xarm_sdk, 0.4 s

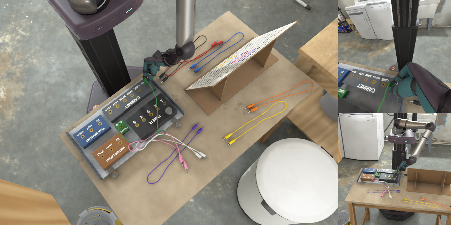R 281 31 58, 16 -64 -75, -98 -1 -20, 0, tips 13 34 126, 17 53 126, 7 45 63, -10 43 56, -22 42 51. Base. Camera 845 -233 1149, -33 21 -92, 63 77 -5
arm.set_servo_cartesian([281.4, 30.6, 58.3, -165.3, -38.9, -98.6])
arm.set_gripper_position(0)
arm.move_thumb(13.1, 34.2, 126.0)
arm.move_index(16.6, 53.3, 126.0)
arm.move_middle(6.6, 44.6, 62.7)
arm.move_ring(-9.8, 42.9, 56.3)
arm.move_little(-21.8, 41.8, 51.0)
base.move(0.0, 0.0, 0.0)

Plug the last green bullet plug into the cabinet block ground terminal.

arm.set_servo_cartesian([281.2, 29.7, 68.5, -165.4, -38.8, -98.6])
arm.move_thumb(16.8, 50.3, 122.0)
arm.move_index(17.6, 46.3, 124.0)
arm.move_middle(6.6, 44.6, 62.6)
arm.move_ring(-9.9, 43.0, 56.2)
arm.move_little(-21.5, 41.9, 50.9)
base.move(0.2, 0.0, 0.0)
